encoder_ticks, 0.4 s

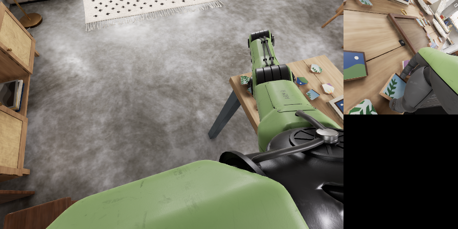R joints 44 33 28 -110 125, 414 -518 32, -7 17 -98, -94 -35 1, 30, tips 15 15 124, 15 76 125, 7 43 65, -10 42 57. Torso joints 749. Base. Head -17 64. Camera 109 -19 683, 42 -13 -90, -30 -95 0
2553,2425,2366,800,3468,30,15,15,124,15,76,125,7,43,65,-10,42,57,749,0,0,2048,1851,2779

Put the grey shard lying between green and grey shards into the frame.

2454,2442,2586,834,3276,15,16,27,122,16,64,123,7,44,64,-10,42,56,749,0,0,2048,1851,2779
